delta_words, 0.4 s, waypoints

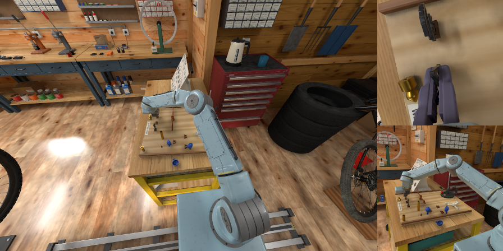R -227 611 673, -3 85 52, 100 0 6, 4. Base. Camera 661, 0 74 67, 100 0 0

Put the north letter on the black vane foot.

R right 61 up 44 near 12 cw 12 close 4 B500500500
